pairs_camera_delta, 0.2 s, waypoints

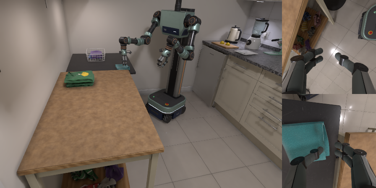R -179 -312 1718, -2 95 32, 33 31 -89, 28, tips 0 -23 146, 12 22 147, -12 22 147. L 183 -257 1494, -34 85 40, 70 -6 71, 31, tips 0 24 145, 12 -24 146, -12 -23 146. Base. Camera 632, 5 -86 -50

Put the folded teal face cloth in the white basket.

R: position x=-1 y=-2 z=+3 rotation rx=+0.4 ry=-0.1 rz=+0.3 grip=+2 thumb thumb_x=+0 thumb_y=-3 thumb_z=+0 index index_x=+0 index_y=+3 index_z=+0 middle middle_x=+0 middle_y=+3 middle_z=+0 | L: position x=+0 y=+0 z=+0 rotation rx=+0.6 ry=-0.3 rz=-0.5 grip=+1 thumb thumb_x=+0 thumb_y=+1 thumb_z=+0 index index_x=+0 index_y=-1 index_z=+0 middle middle_x=+0 middle_y=+0 middle_z=+0 | base forward=+0 left=+0 turn_left=+0.0
